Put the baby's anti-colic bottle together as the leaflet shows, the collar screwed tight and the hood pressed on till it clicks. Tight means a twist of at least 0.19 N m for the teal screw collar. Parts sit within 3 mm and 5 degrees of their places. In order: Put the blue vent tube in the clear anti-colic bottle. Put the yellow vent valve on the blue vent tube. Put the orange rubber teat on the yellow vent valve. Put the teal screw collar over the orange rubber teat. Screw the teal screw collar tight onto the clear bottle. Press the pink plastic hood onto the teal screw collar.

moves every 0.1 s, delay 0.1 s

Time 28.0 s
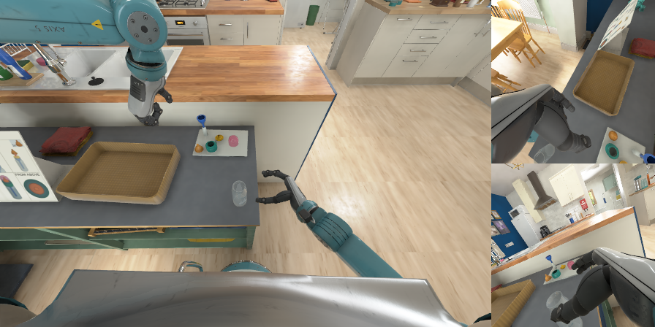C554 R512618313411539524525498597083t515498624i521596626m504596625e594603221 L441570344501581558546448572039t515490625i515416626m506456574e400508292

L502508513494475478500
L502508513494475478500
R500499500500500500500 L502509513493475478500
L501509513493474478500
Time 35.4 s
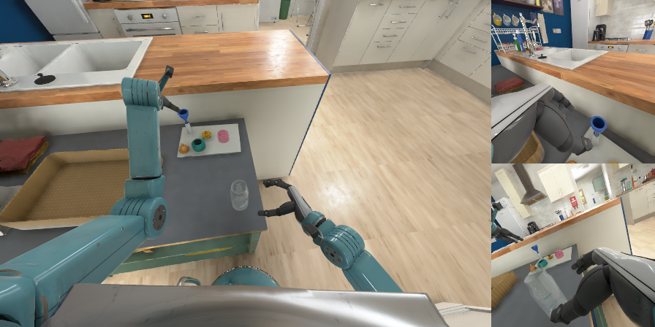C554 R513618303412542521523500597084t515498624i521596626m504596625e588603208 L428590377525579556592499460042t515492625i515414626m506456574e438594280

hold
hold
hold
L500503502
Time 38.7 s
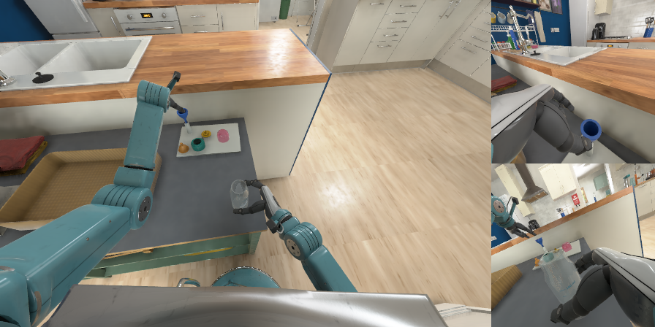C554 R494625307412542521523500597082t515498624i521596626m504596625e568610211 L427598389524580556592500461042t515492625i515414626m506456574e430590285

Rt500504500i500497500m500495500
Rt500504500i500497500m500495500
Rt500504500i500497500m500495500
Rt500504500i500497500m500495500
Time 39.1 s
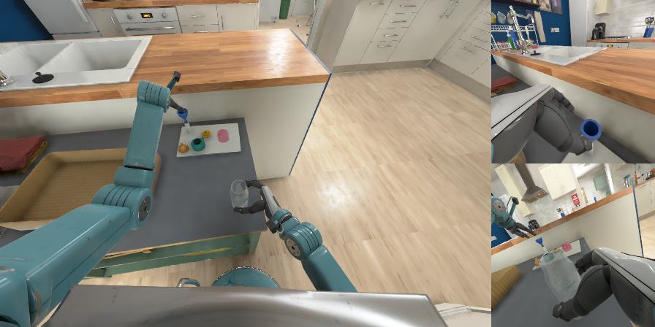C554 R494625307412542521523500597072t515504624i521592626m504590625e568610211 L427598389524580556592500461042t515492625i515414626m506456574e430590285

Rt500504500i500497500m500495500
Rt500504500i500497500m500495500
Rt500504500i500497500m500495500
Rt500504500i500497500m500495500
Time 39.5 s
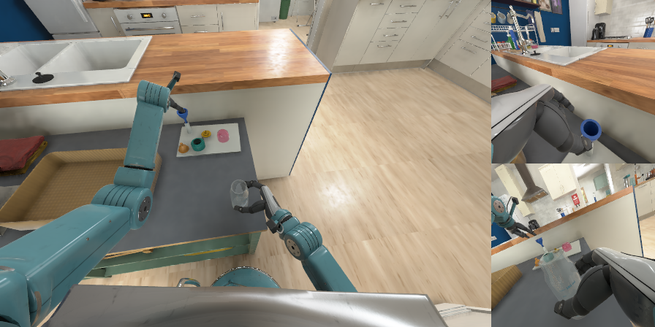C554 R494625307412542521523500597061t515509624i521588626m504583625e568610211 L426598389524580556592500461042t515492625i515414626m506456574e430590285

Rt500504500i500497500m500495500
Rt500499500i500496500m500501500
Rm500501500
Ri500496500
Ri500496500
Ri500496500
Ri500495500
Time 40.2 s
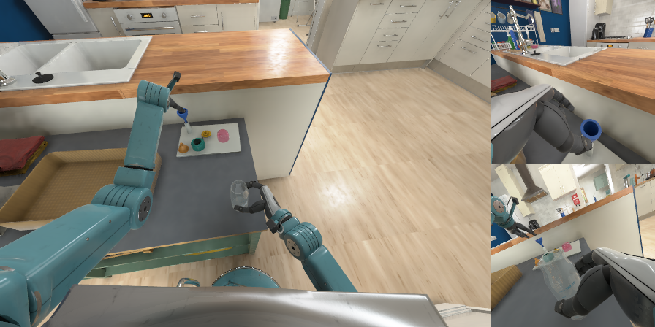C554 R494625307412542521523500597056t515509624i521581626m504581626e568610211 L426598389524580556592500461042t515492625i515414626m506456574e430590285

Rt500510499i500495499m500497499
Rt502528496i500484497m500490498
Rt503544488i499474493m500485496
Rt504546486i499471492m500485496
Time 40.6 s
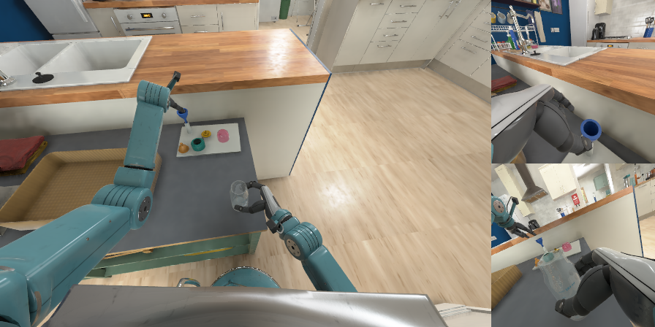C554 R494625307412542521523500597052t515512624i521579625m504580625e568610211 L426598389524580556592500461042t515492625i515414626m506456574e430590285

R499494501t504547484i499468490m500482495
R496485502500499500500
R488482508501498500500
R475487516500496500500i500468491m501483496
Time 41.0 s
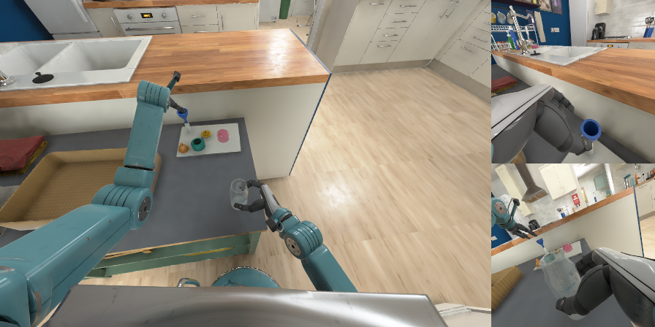C554 R494622307412542520523500597050t515513624i520578625m503579625e567610211 L426598389524580556592500461042t515492625i515414626m506456574e430590285

R463493525500493500500
R454497531500491500500
R450498533500489500500
R448499534500489500500
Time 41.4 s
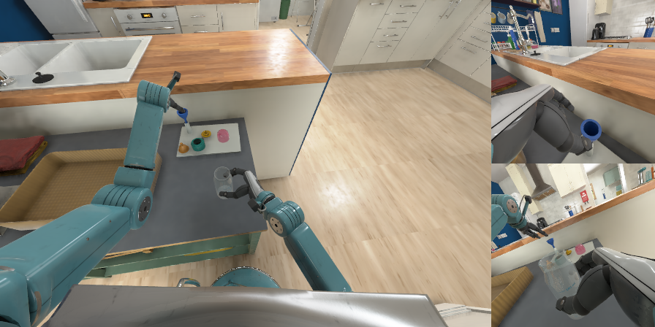C554 R479619317410542512513500599050t515513624i522578625m504579625e559613227 L426598389523580556592500461042t515492625i515414626m506456574e430590285

R448498535500489500500e483487568
R447498534500489500500e491477576
R453499532500491500500e492470573
R461501527500493500500e488467560
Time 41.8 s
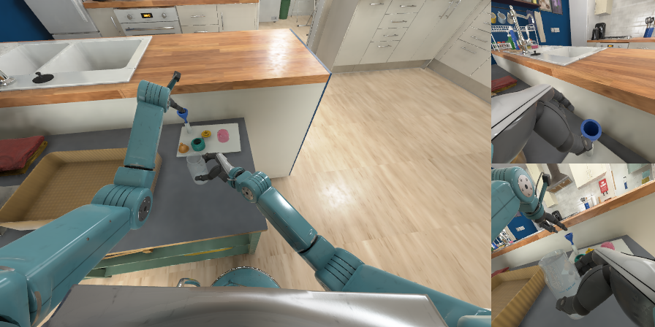C554 R455618331409542497496500600050t515513624i522578625m504579625e551607257 L427598389523580556592500461042t515492625i515414626m506456574e430589285

R473505520500495499500e488471542
R485511512e492480526
R494512505e497489514
R499508502500500500500
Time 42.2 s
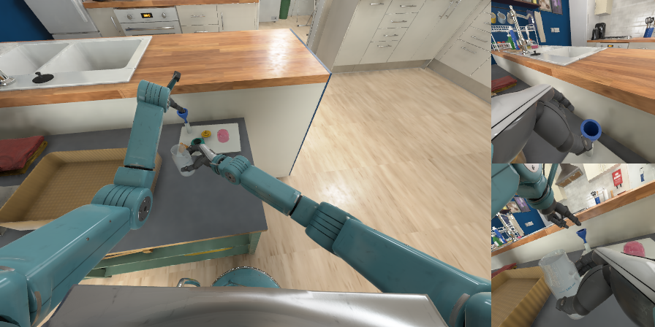C554 R443620339410543489488500599050t515513624i522578625m504579625e547595276 L427598389523580556592500461042t515492625i515414626m506456574e430590285

hold
hold
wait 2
R499504500499500499500
R498507500499500497500
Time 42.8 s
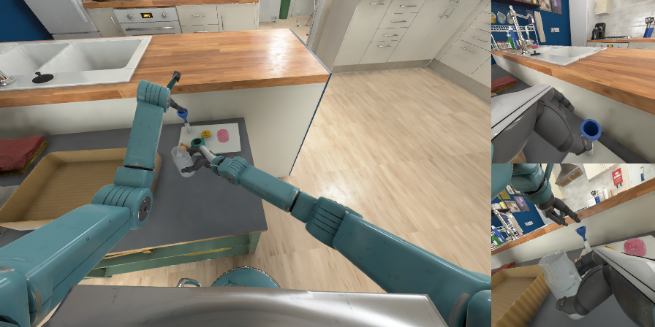C554 R442622339410543489488500599050t515513624i522578625m504579625e546594278 L427598389524580556592500461042t515492625i515414626m506456574e430589285

R498508501499500497500e498495505
R499506501e499494506
R500504501e500496504
Re500498502
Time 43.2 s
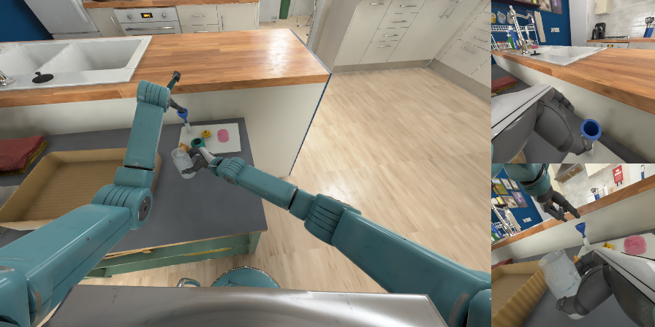C554 R442625340411545489488502599050t515513624i522578625m504579625e545592279 L427598389524580556592500461042t515492625i515414626m506456574e430589285

Rt505547484
hold
hold
L503507505e497498502
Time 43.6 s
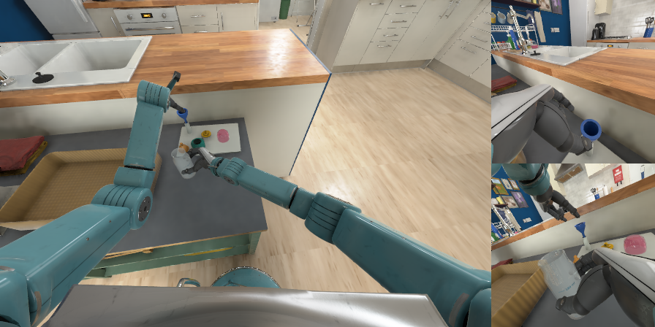C554 R442625340411545489488502599050t516513625i522578625m504579625e546591280 L426598389524580556592500461042t515492625i515414626m506456574e429590285

L506514510e494495504
L506516512e494493505
L505515512e495492506
L504513510e496493505
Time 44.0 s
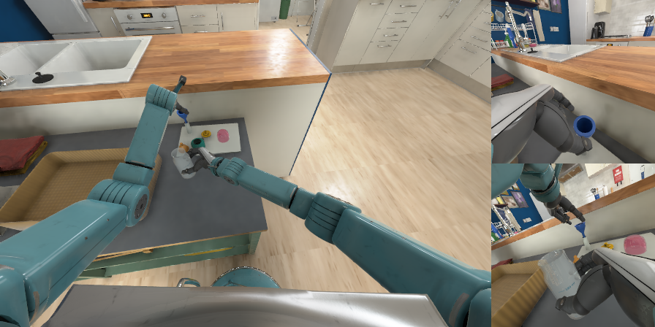C554 R442625340411545489488501599050t516513625i522578625m504579625e546592280 L429604393523580556592500461042t515492625i515414626m506456574e428588286

L503510507e497495504
L502506504e497497502
L501503502e496498501
hold
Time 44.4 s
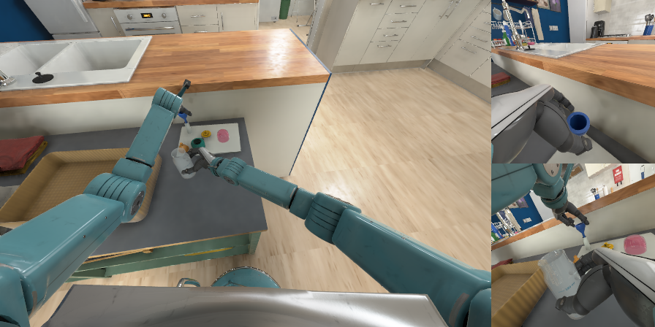C554 R442625340411545489488501599050t516513625i522578625m504579625e545592280 L430608395523580556592500461042t515492625i515414626m506456574e426585288

hold
hold
Lt500495500i500504500
hold
Lt500495500i500504500
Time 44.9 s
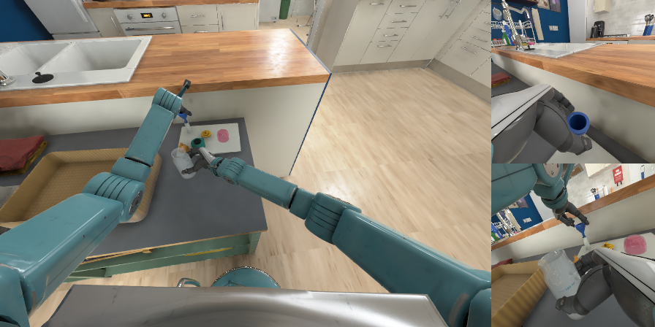C554 R442625340411545489488501599050t516513625i522578625m504579625e546592280 L430608395524580556592500461039t515490625i515416626m506456574e426585288

Lt500496500i500505500
Li500505500
Lt500497500i500505500
Lt500497500i500505500
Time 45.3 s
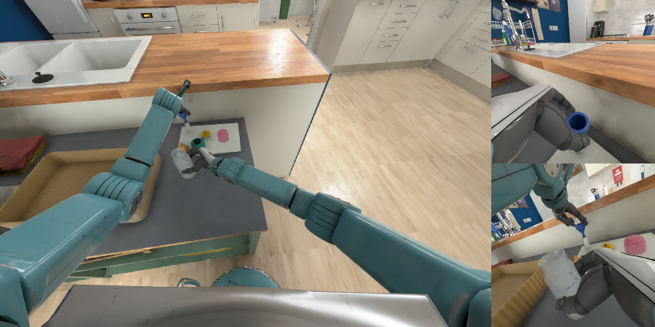C554 R442625340411545489488501599050t516513625i522578625m504579625e546592280 L430608395524580556592500461032t515486625i515422626m506456574e426585288

Lt500496500i500506500
Lt500496500i500506500
Lt500500499i500501500
Lt500495499i501505499
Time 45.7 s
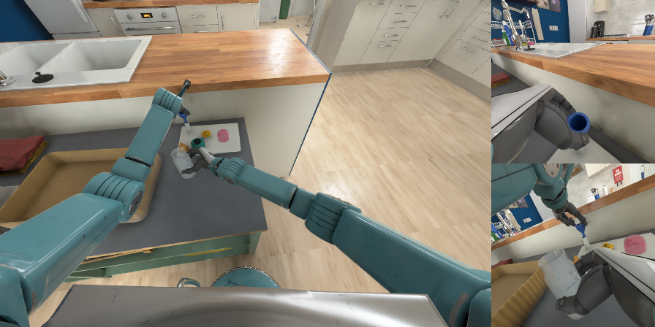C554 R442625340411545489488501599050t516513625i522578625m504579625e546592280 L430608395524580556592500461028t515483625i515426626m506456574e426585288

Lt500490498i501510498m500500497
Lt501486498i502514497
Lm500500497
L500494500t501486498m500500497
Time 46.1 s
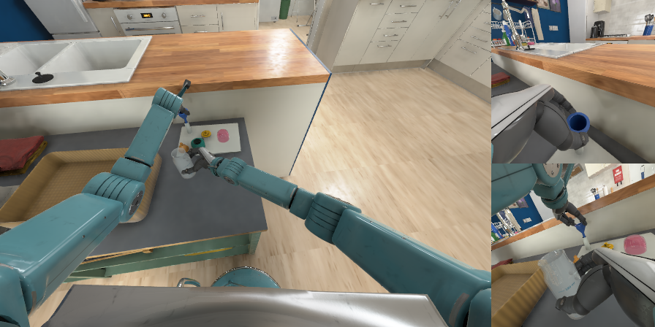C554 R442625340411545489488501599050t516513625i522578625m504579625e546592280 L430608395524580556592500461025t515482624i515428625m506456571e426585288

L500482500m500500497
L499470500m500500497
L499463500m500500497
L500459500500501500500
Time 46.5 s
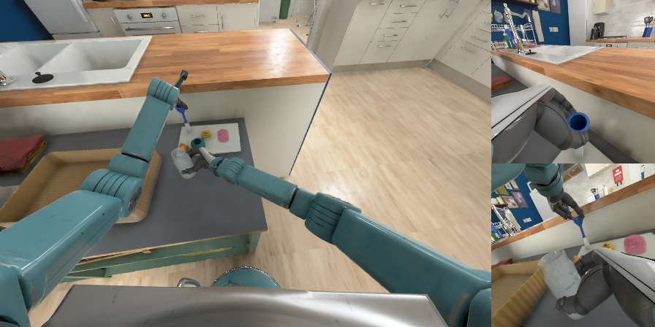C554 R442625340411545489488501599050t516513625i522578625m504579625e546592280 L430598395524580556592500461025t515481624i516428625m506456568e425583290

L500458500500504500500m500500497
L501461495500507500500e489489505
L502467485500511500500t502487498m500500497
L504476470500516500500
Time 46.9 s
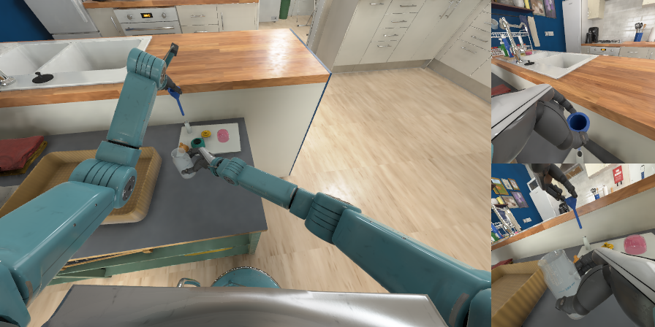C554 R442625340411545489488501599050t516513625i522578625m504579625e545592280 L430581393528580554589501454025t515481624i516428625m506456565e423578293

L506485456500519500500
L507491446499521500500m500499499
L508494443499523500500
L509494442499524500500e471514469
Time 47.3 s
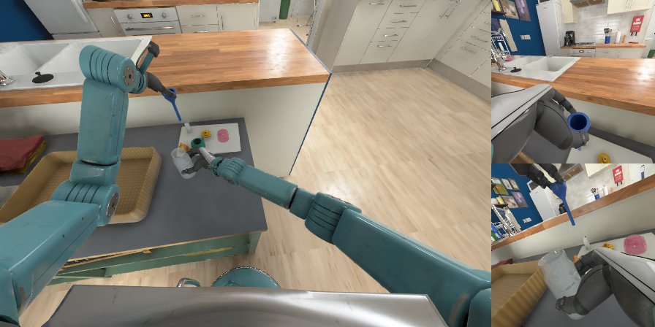C554 R442625340411545489488501599050t516513625i522578625m504579625e546592280 L434574373541580544572501431025t516481624i516428625m506456563e413584285

L509493442499523500500
L509494444499520500500
L509496449499517499500
L507501460499513499500
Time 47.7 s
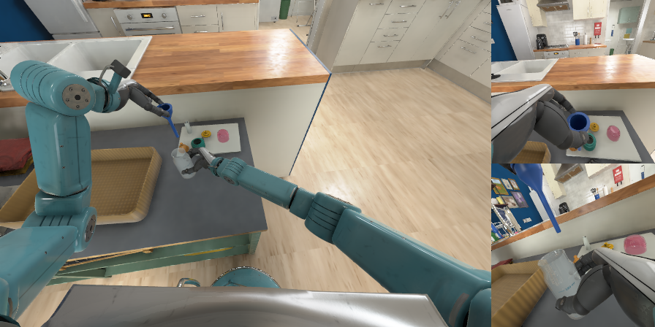C554 R442625340411545489488501599050t516513625i522578625m504579625e546591280 L438572349552580530548502412025t516481624i516428625m506455563e403590272

L504511475499509500500
L502514488499505500500
L500509496
hold
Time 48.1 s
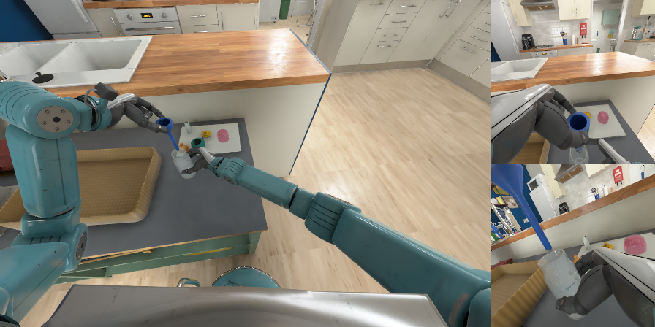C554 R442625340411545489488501599050t516513625i522578625m504579625e545591280 L440575339555580523537501407025t516481624i516428625m506455563e400593264

hold
hold
hold
L499513501
L498526502
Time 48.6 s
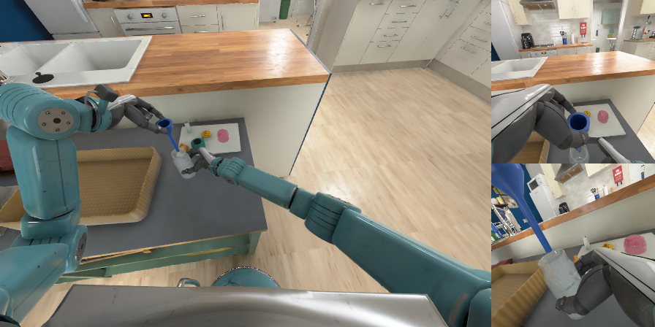C554 R442625340411545489488501599050t516513625i522578625m504579625e545591280 L440576339555580523537501407025t516481624i516428625m506455563e400594263

L498536501
Rt506547484i498468491m501482495 L499540500
L499540500
L500536500
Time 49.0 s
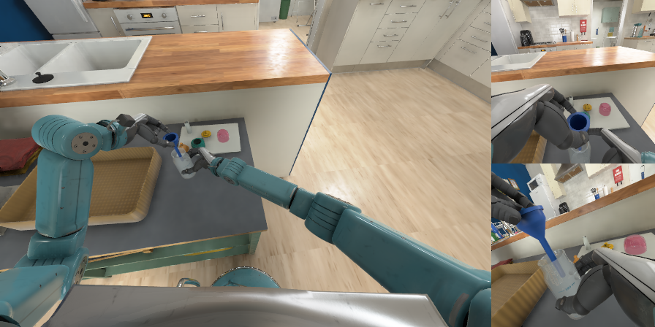C554 R442625340411545489488501599050t516513625i522578625m505579625e545591280 L439592339556580523537500407025t516481624i516428625m506455563e401599253

L500527500
L500520499
L500516500
L500515500
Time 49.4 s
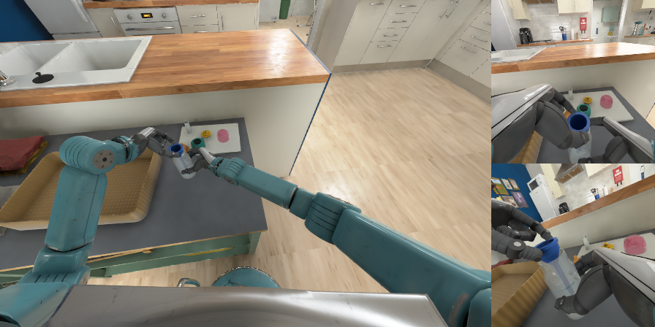C554 R442625340411545489488501599050t517513625i522578625m505578625e545591280 L439603339556580523537501407025t516481624i516428625m506455563e403602245

L500510500
L500505500
hold
hold
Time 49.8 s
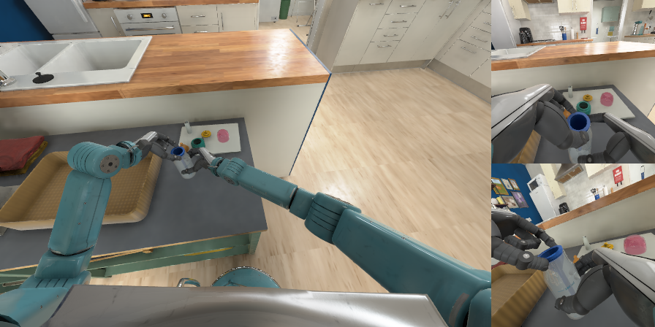C554 R442625340411545489488501599050t517513625i522578625m505579625e545592280 L439606339556580523537501407025t516481624i516428625m506455563e404603243

Rt503547483m500483495
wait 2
Lt500493499i500506499
L500502500500499500500t499500500i500501500
Lt500501500i500499500
Lt500502500i500498500
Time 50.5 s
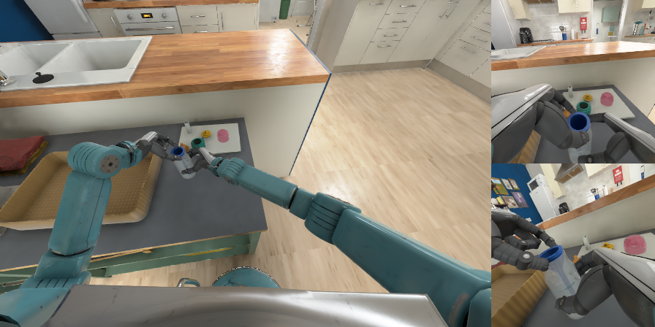C554 R442625340411545489488501599050t516513625i522578625m505579625e545592280 L439606339556580523537501407026t517482624i516427625m506455563e404603243

Lt500502500i500498500
L499500500t500502500i500498500
L494491498t499506500i500493500m500501504
L488483497i500492500m500501506
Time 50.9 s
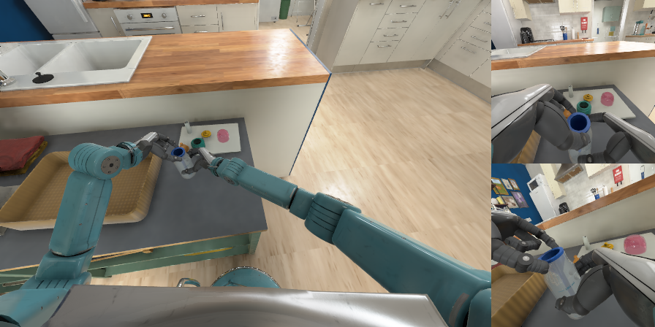C554 R442625340411545489488501599050t516513624i522578625m505579625e545592280 L439606339555580524538501408030t517485624i516425625m506455563e404604243

L489480502500499501500t499503500i499495500
L493484511499497501500m500500506
L502491526499494502500m500500506
L509499540498491503500
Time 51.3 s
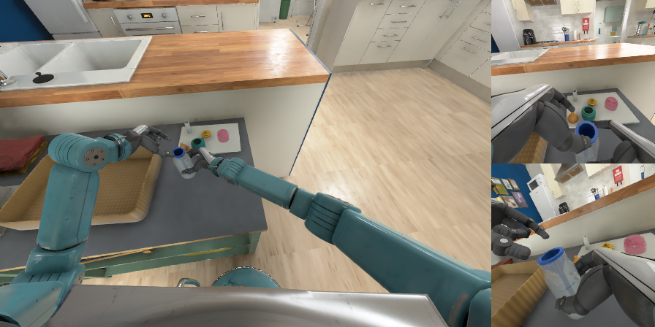C554 R442625340411545489488501599050t516513624i522578625m505579625e545592280 L435599340554580524540501408037t516489624i515418625m506456569e401601247

L513507548498488503500m500500503
L515513552498485504500
L515520552497485505500
L515526549497485504500
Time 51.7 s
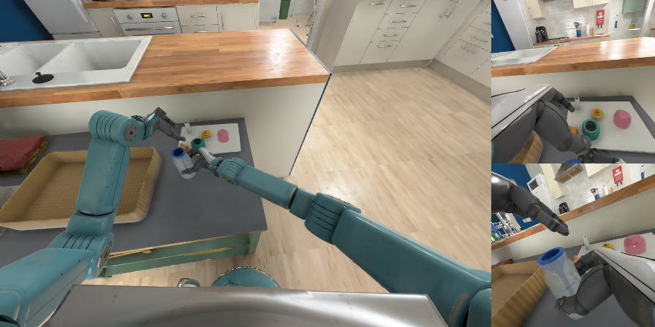C554 R442625340411545489488501599050t516513624i522578625m505579625e545592280 L439602360546584530555500416037t515489624i515418625m506456574e412600265

L513531545498487503500
L512534541499489503500e524487526
L510530533499492503500e512485522
L506522523500495502500e505486518
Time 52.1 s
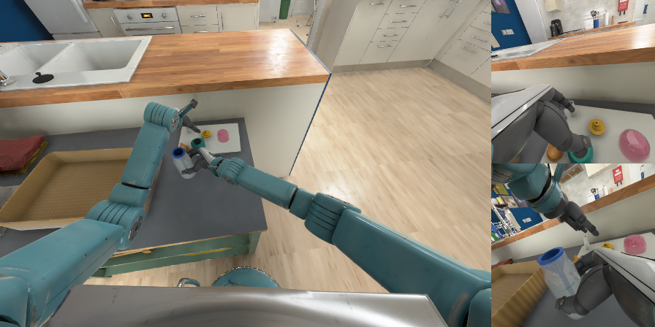C554 R442625340411545489488501599050t516513624i522578625m505579625e545592280 L444614380536587534569499428037t515489624i515418625m506456574e425595278

L503512513500497501500e500491510
L501506505e498495504
hold
hold
